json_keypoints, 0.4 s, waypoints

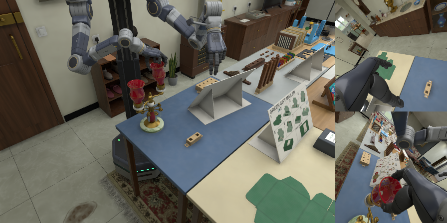R 309 135 365, -2 20 -98, -13 97 20, 67, tips 15 9 124, 24 92 125, 6 90 125, -10 42 56, -22 42 51. L 564 338 471, 1 1 -100, -99 13 -1, 96, tips 15 10 123, 24 -103 125, 6 -104 125, -10 -40 66, -21 -40 59. Base. Camera 1386 -27 917, -76 16 -63, 20 98 0
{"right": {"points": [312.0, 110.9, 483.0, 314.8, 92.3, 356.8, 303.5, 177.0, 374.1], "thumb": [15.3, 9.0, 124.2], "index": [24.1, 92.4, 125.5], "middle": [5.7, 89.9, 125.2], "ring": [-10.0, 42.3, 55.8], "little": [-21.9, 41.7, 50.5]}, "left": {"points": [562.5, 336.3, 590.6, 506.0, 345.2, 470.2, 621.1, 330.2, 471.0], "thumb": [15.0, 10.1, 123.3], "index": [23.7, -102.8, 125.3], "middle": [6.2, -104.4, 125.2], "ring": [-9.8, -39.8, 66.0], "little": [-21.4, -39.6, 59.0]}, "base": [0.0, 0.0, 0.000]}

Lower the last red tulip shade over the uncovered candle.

{"right": {"points": [310.7, 112.6, 474.5, 313.0, 102.6, 349.6, 303.7, 172.8, 364.8], "thumb": [16.2, 24.0, 124.0], "index": [23.0, 81.3, 126.3], "middle": [5.8, 82.4, 124.4], "ring": [-10.5, 41.8, 56.4], "little": [-21.5, 41.8, 50.4]}, "left": {"points": [562.4, 336.3, 590.7, 506.0, 345.2, 470.3, 621.0, 330.2, 471.1], "thumb": [14.9, 10.1, 123.3], "index": [23.7, -105.3, 125.0], "middle": [6.2, -104.6, 125.1], "little": [-21.2, -39.6, 58.4]}, "base": [0.0, 0.1, 0.000]}
